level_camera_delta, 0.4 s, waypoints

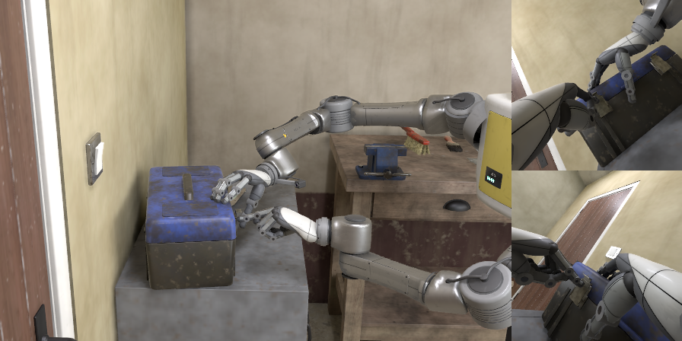R -40 586 1415, -42 68 -60, -43 -73 -53, 104, tips 9 -10 133, 23 115 134, 5 117 135, -13 115 131. L 14 631 1356, -78 62 10, 61 79 -8, 0, tips 27 -85 103, 31 -112 135, 5 -44 71, -11 -40 64. Camera 724, 1 32 95, 100 -2 0

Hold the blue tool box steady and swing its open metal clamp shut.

R503516501503500497491t500500500i501483504m502477502r502489502 L491503499500499499500t500499499i499493494m500500499r500500499
